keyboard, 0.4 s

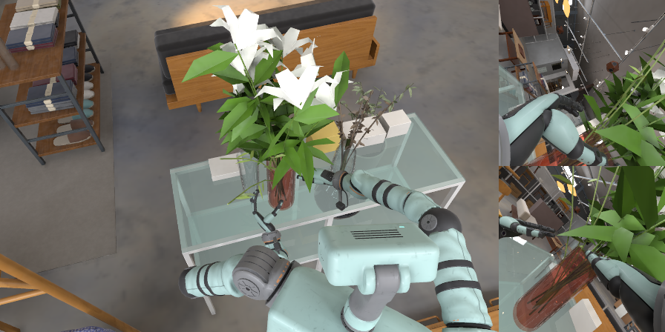R 138 1063 734, -38 88 28, -71 -47 52, 25, tips 47 87 62, 23 121 81, 3 128 86. L -2 1052 673, 40 -59 70, 89 6 -46, 74, tips 13 4 104, 18 -83 105, 3 -83 105. Camera 2037, -5 79 61, 100 6 0

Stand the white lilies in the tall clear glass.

R> f4 index 0 1 -1 middle 1 1 -1 L> x1
